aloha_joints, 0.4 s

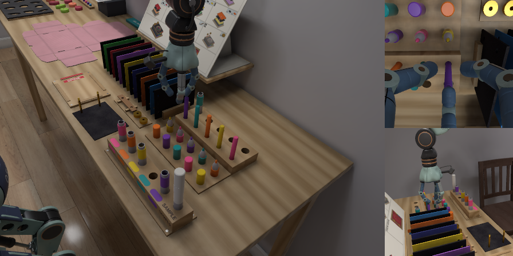R joints 10 28 91 2 52 -74, 507 -91 119, -2 0 -100, 45 89 -1, 32, tips 0 -24 146, 21 12 146, -21 12 147. Torso joints 245. Base. Camera 149 -650 559, 45 62 -64, 83 -55 6
[0.173, 0.493, 1.594, 0.033, 0.911, -1.296, 0.22, 0.000, -0.024, 0.146, 0.021, 0.012, 0.146, -0.021, 0.012, 0.147, 0.245, 0.000, 0.000, 0.000]

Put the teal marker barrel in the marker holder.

[0.146, 0.674, 1.246, 0.025, 1.069, -1.259, 0.23, 0.000, -0.024, 0.146, 0.020, 0.012, 0.146, -0.021, 0.012, 0.147, 0.245, 0.000, 0.000, 0.000]
